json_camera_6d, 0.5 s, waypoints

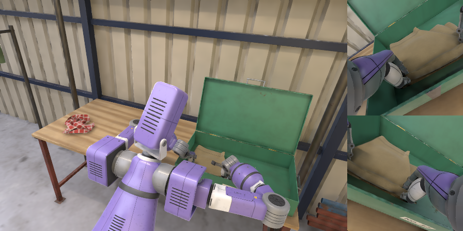R 278 356 1234, -15 86 49, 43 -39 81, 5, tips 14 34 124, 21 54 125, 4 56 125, -13 57 122. L 102 308 1306, 4 91 42, -43 39 -81, 6, tips 16 -34 124, 20 -54 126, 3 -55 125, -13 -57 122. Base. Camera 947, 4 -87 -48
{"right": {"position": [0.278, 0.356, 1.234], "rotation": [-0.888, -0.338, 0.311, 0.432, -0.389, 0.813], "gripper": 0.005, "thumb": [0.014, 0.034, 0.124], "index": [0.021, 0.054, 0.125], "middle": [0.004, 0.056, 0.125], "ring": [-0.013, 0.057, 0.122]}, "left": {"position": [0.102, 0.308, 1.306], "rotation": [0.901, 0.152, -0.407, -0.433, 0.394, -0.811], "gripper": 0.006, "thumb": [0.016, -0.034, 0.124], "index": [0.020, -0.054, 0.126], "middle": [0.003, -0.055, 0.125], "ring": [-0.013, -0.057, 0.122]}, "base": [0.000, 0.000, 0.000]}

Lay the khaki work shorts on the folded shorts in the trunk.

{"right": {"position": [0.278, 0.356, 1.235], "rotation": [-0.888, -0.337, 0.311, 0.432, -0.388, 0.814], "gripper": 0.030, "thumb": [0.015, 0.024, 0.124], "index": [0.021, 0.070, 0.125], "middle": [0.004, 0.070, 0.125], "ring": [-0.012, 0.069, 0.122]}, "left": {"position": [0.102, 0.308, 1.307], "rotation": [0.901, 0.153, -0.406, -0.433, 0.393, -0.811], "gripper": 0.032, "thumb": [0.015, -0.023, 0.124], "index": [0.021, -0.071, 0.125], "middle": [0.004, -0.071, 0.125], "ring": [-0.012, -0.070, 0.122]}, "base": [0.000, 0.000, 0.000]}
